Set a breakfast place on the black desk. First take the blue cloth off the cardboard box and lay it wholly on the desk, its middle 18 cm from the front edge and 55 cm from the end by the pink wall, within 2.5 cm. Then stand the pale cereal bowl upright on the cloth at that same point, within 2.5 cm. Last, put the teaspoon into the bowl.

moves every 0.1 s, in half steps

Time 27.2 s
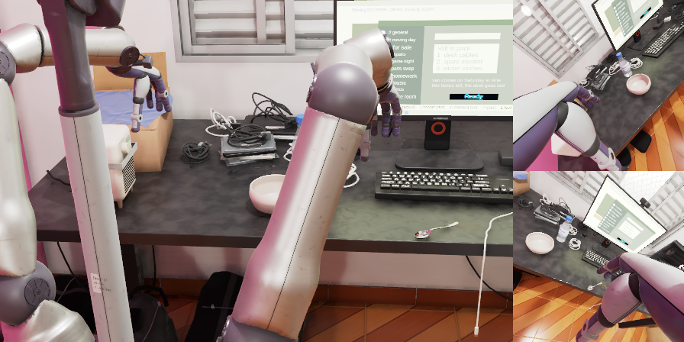C526 R551648591500600500537500593105t516488636i528615637m506616638r482616634 L435645635500600500462500407105t517512636i528385637m505384638r482384634

Li500497499m500496500r500497499
Li501494498m500486497r499487495
Lm500486497r499487495
Li501495498m500486496r499487494
Li501495498m500487495r499488493
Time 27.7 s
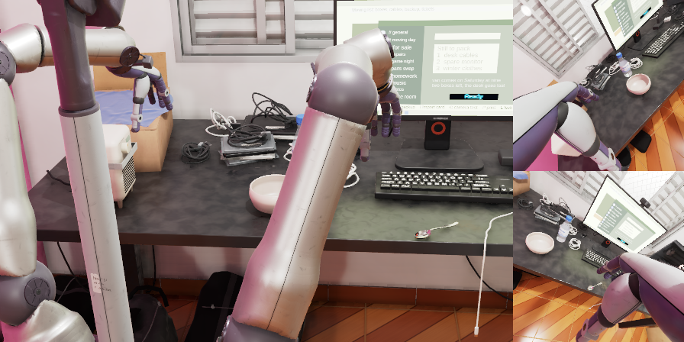C526 R551648591500600500537500593105t516488636i528615637m505616638r482616634 L435645635500600500462500407105t516512636i529378635m506367634r481368627

Li501495498m500487494r499488493
Li501495497m500489495r499488492
Li501495497m500493497r499489492
Li501495497m500495498r499490492
Li501495497m500495498r499493495
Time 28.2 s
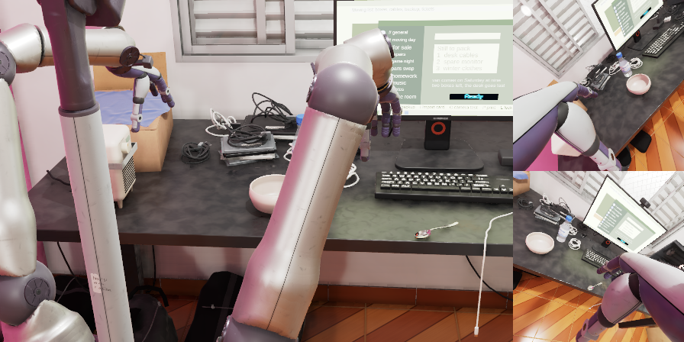C526 R551648591500600500537500593105t516488636i528615637m505616638r482616634 L435645635500600500462500407105t517513636i530370630m505352628r479350615

Li501495497m500495498r500495496
Li501495497m500495498r500496497
Li501495497m500496498r500496497
Lm500495497r500497497
Li501495496m500496497r500496496
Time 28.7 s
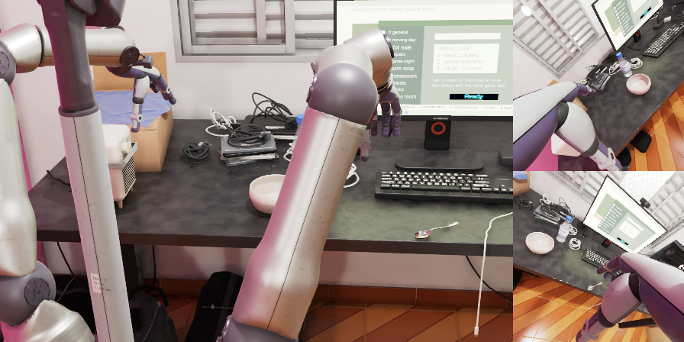C526 R551648591500600500537500593105t516488636i528615637m505616638r482616634 L435645635500600500462500407105t517513636i531363626m506344624r478343609

hold
Li501495496
Li501496496r500499499
Li501496496r500499499
Li501496496
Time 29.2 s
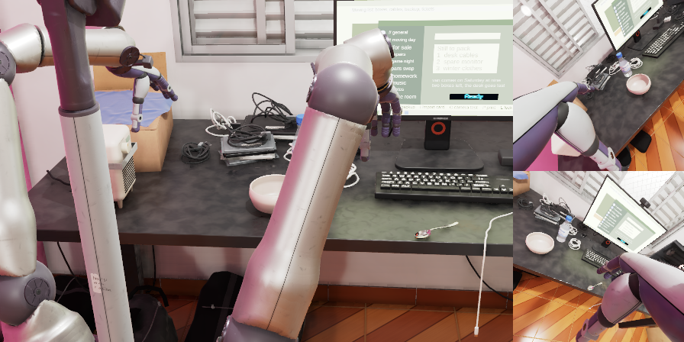C526 R551648591500600500537500593105t516488636i528615637m505616638r482616634 L435645635500600500462500407105t517512636i532355620m506342622r478340606

Li501496496
Li501496496
Li501493493
Li501493492
Li501493492
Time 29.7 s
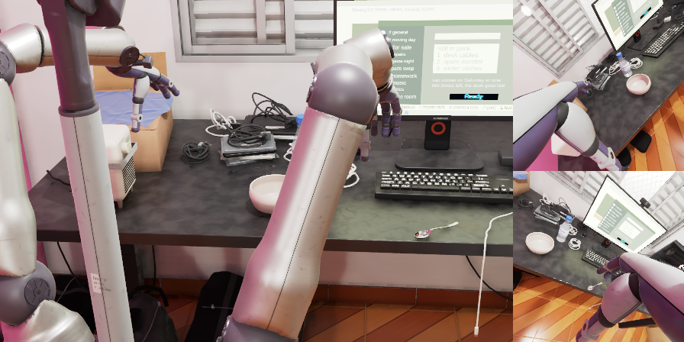C526 R551648591500600500537500593105t516488636i528615637m505616638r482616634 L435645635500600500462500407105t517512636i533346610m505342622r478339606

Li501494494
hold
R492506510502498500500t500506501i499494501m500494500r501494500 L498510512502498500500
R479518523504496500500t500511501i499489501m500488500r501488500 L495526534508492500500
R465530539504494498500t500511501i499488500m500488500r501488500 L493542556512486502500i500499498
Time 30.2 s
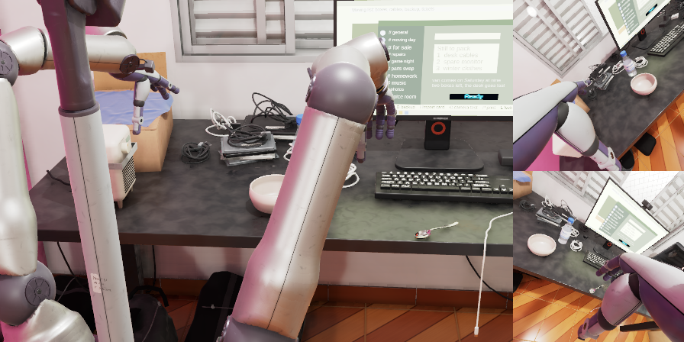C526 R548651594500600502535499594093t517497637i528606639m506607638r483607634 L434649640500600504466504406105t517512636i534341605m506342622r478340606

R455538549506492498500t500512500i499490500m500488500r501489500 L492554572516484502500
R449544557508492498500t500511500i499490500m500488500r501489500 L492562582520482501500
R449544557508490498500t500511500i499489500m500488500r501489500 L490564582520482501500
R449544557508490498500t500511500i499490500m500488500r501489500 L492564582520484503500
R449542557508490498500t500510500i499490500m500488500r501488500 L492564582520484503500
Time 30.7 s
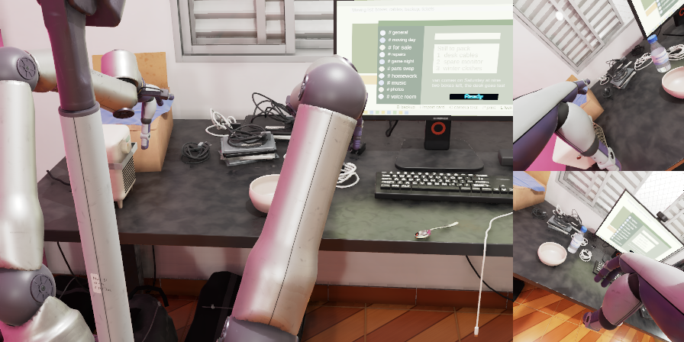C526 R534662609502600508526492596058t517514637i526589638m505588638r485589634 L432666662495598519481518404105t517512636i534340604m506342622r478340606

R448542559510490498500t500509500i499489500m500489500r501488500 L492564584520482501500
R449544557510492498500t500509500i500495500m500495500r500495500 L492564584522482501500
R451544557508492500500t500503500i499494500m500497500r500496500 L492562584522482501500
R450542559508490500500t500503500 L490564584520482501500
R451542557510490498500t500502499i500496499m500498499 L492564584520482501500
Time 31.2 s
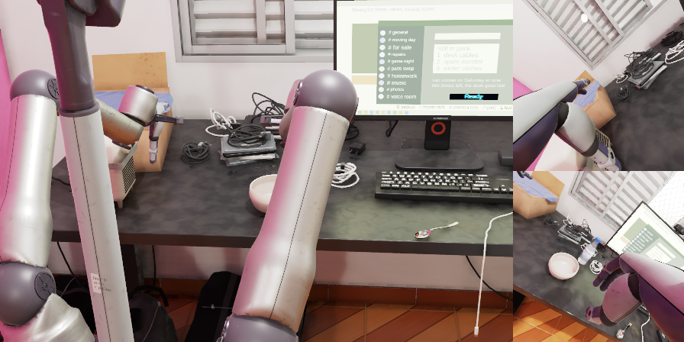C526 R519674625502599515517485597040t517523637i525579638m506579638r486579634 L429683685490593535497534406105t517512636i534340604m506342622r478340606

R451542557510490498500t500508499i500495499m500497500 L492564584520482501500
R451542557510490500500t500501500i500501500m500499500 L490560580520484503500
R450542559510490500500i500502500m500501500 L488556578518486502500
R450542559508492498500 L486546574514488500500
R452542559508492498500m500501500 L482538570512490500500
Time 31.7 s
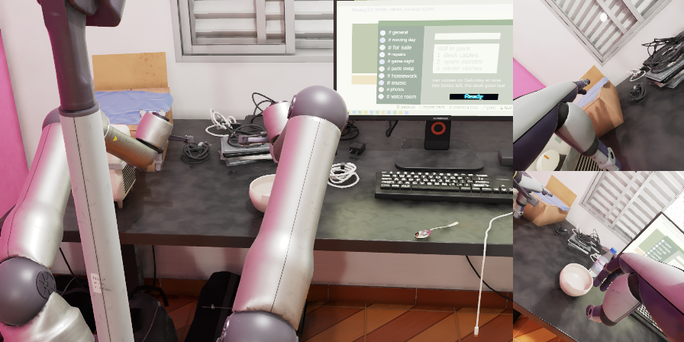C526 R505687641502598522509478597037t516525637i525578638m505579638r486579634 L425698706483588545509547412105t517512636i534340604m506342622r478340606

R461546557508492500500 L478530563
R473554553506494500500 L477522557504498500500
R485556546504496500500 L477514551
R499552536 L479512543
R505544528 L483508536
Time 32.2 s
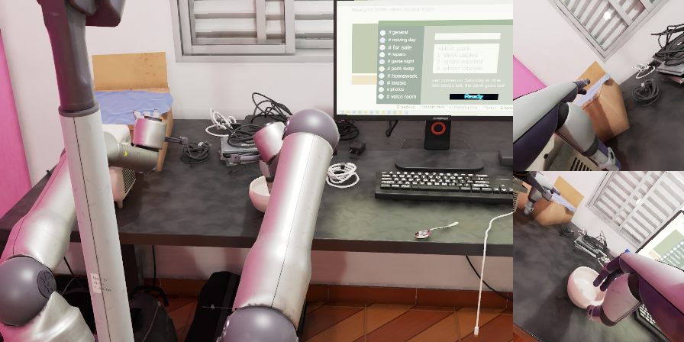C526 R500701653501597525505475597038t516525637i525579638m505579638r486579634 L419703720482587547510549413105t517512636i534340604m505342622r478340606

R503534522502500500500 L487506526
R502520514 L494502514
L498502506
hold
hold
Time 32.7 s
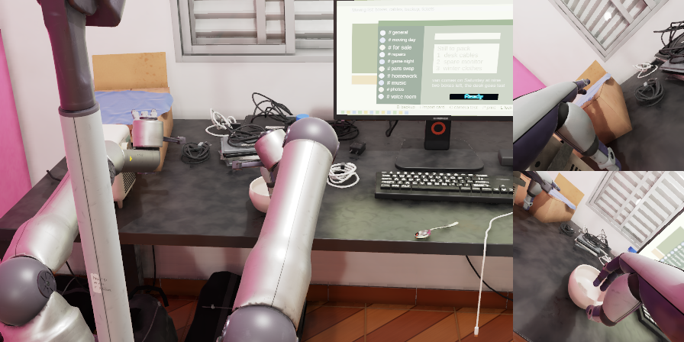C526 R500705655501597526505474597038t516525637i525579638m505579638r486579634 L418704723482586547510550414105t517512636i534340604m505342622r478340606

R500502500
R500512504 L502504500
R500524508 L504510500
R500536510 L504518500500500498500
R498542510 L504520500498500496500
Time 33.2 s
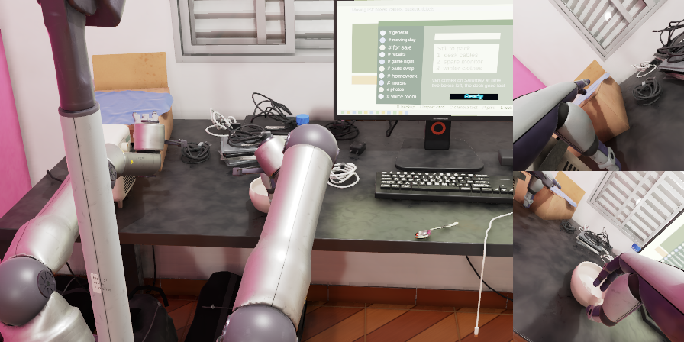C526 R500711657501597526505474597038t516525637i525579638m505579638r486579634 L419706723483586547511549414105t517512636i534340604m506342622r478340606

R498542510 L504518500
R498534510 L506516500500500498500
R500524508 L502512500
R498518504 L500508500500500498500
R500508504 L500506498
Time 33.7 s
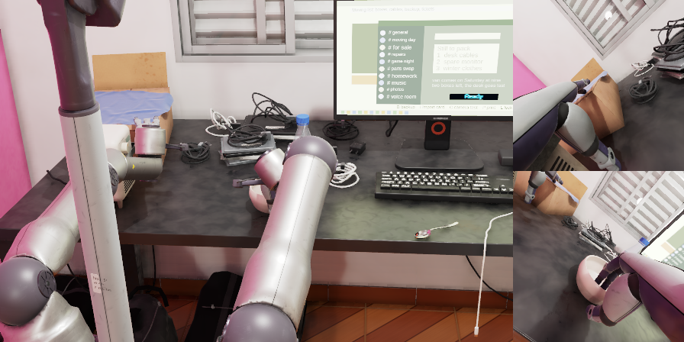C526 R500718658501597526505474597038t516525637i525579638m506579638r486579634 L420709723485587547512549414105t517512636i534340604m505341621r478340606

R500504502
hold
L500502500
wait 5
L500502498498500500500
hold
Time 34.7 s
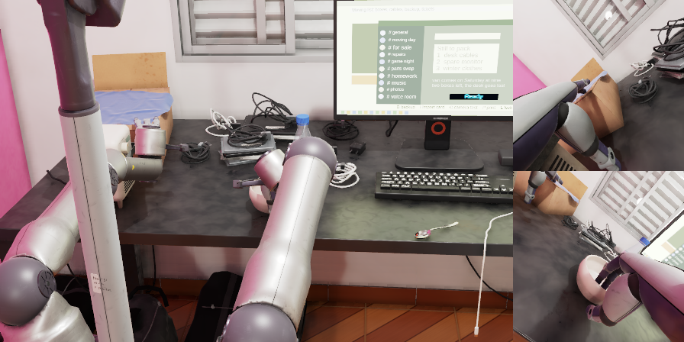C526 R500718659501597526505474597038t516525637i525579638m505579638r486579634 L420710722485587547512549414105t517512636i534340604m505340620r478340606

hold
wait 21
Rt500504500i500498500m500497500r500496500 L504502496
Rt500505500i500496500m500495500r501494500 L508502492
Rt500505500m500495500r501494500 L512500486
Rt500504500i500496500m500495500r501494500 L516502482
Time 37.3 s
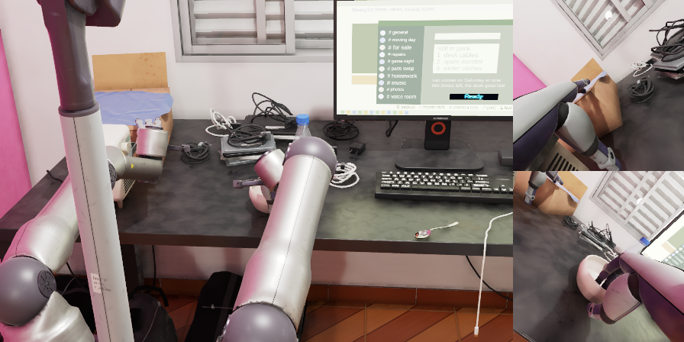C526 R500718659501597526505474597029t517529637i525575638m505574638r486573634 L421710721485587547512549414105t517512636i534340604m505339620r478340606

Rt500504500i500496500m500495500r501494500 L518502482
Rt500504500i500496500m500495500r501494500 L518502484
Rt500504500i500496500m500495500r501494500 L516500484
Rt500504500i500496500m500495500r501494500 L512502486
Rt500505500i500496500m500495500r501494500 L508502490
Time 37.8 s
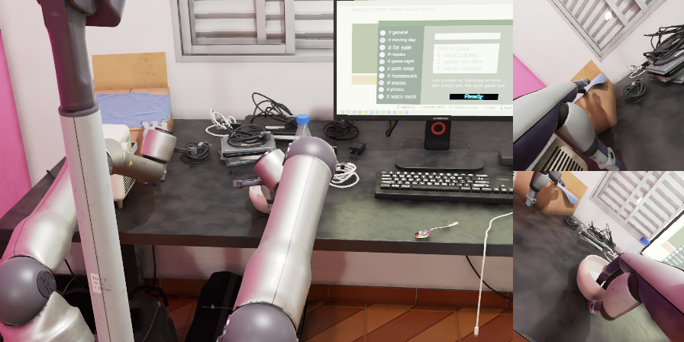C526 R500718659501597526505474597016t517535637i524569638m506566638r487564634 L426710717485587547512549414105t517512636i534340604m506339620r478340606

Rt500505500i500496500m500495500r500499499 L506502494
Rt500505500i500496500m500495500
Rt500505500i500496500m500495500
Rt499500500i500496500m500495500
Ri500496500m500496500
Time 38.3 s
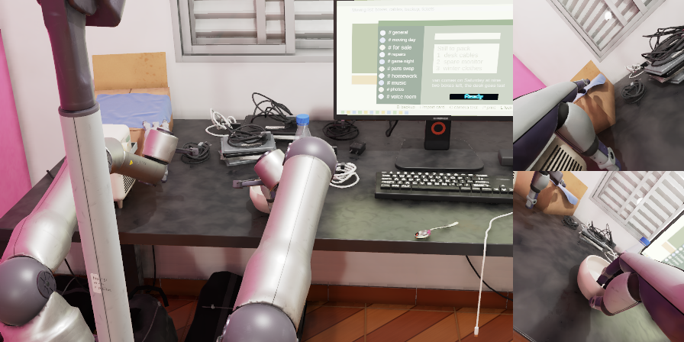C526 R500718659501597526505474597004t517540637i523563638m506559638r487564634 L427710716485587547512549414105t517512636i534340604m505340620r478340606

Ri500496500m500500499
Ri500496500m500501499 L500498498
Rt500502499i500498500m500499499 L500488498
R500498500t501514496i500495498m500495499r500499500 L498476502
R500484500502500500500t503524491i499489495m500492497r500497499 L486474514
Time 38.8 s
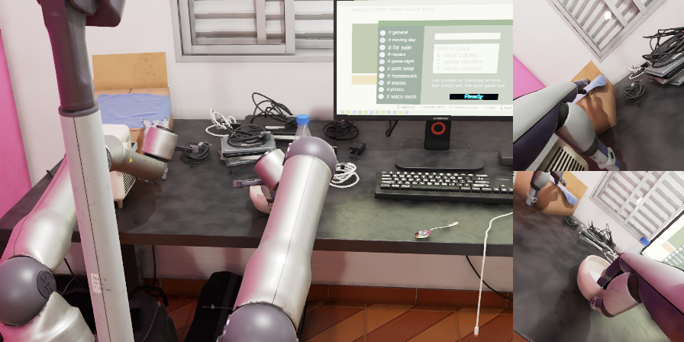C526 R500718659501597526505474597001t516540637i523559638m506558637r487564634 L427708716485587547512548413105t517512636i534340604m505342622r478340606

R500468498504500500500t504531486i499484492m500490495r500496499 L473482523
R504456496506502500500t503529487r500496498 L469498529
R512450494508504500500t503529487i499483492m500490495r500496498 L471506529
R526462489506508498500 L484518518
R542476485504514500500r500497499 L494522506
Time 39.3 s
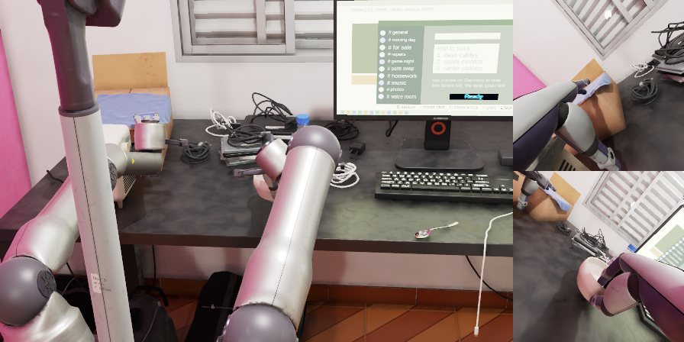C526 R503708657503595530508470595000t517542636i523558637m505556637r487562633 L420707722485587546512548413105t517512636i534340604m505342622r478340606

R552490481502516500500 L500518502
R559498477500518500500 L502510500
R559500477500518500500 L506506494
R557500477500518500500 L510502488
R553502479500518500500 L516502482
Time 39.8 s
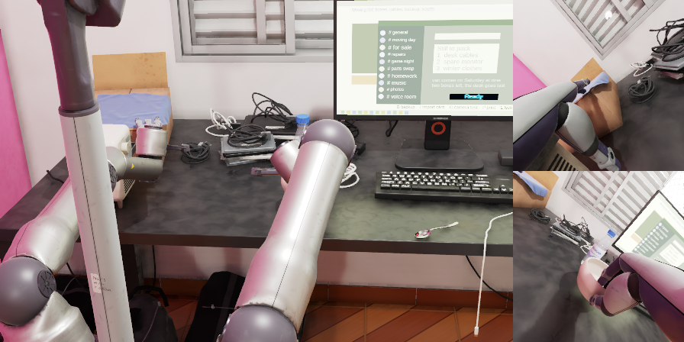C526 R518707652507595530524469592000t517542636i523558637m505556637r487562633 L421710721485587547512549414105t517512636i534340604m506340620r478340606

R546506481500516498500 L521502481
R538512485500512498500 L521502481
R528518489500508500500 L519502480m500503503
R516526494 L514502484
R508532496500502498500 L512500488m500504504
